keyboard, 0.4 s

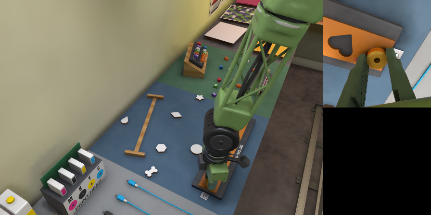R 145 726 458, 0 100 0, 8 0 -100, 28. Base. Camera 753, 0 67 74, 100 1 0

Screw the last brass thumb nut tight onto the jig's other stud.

> z15
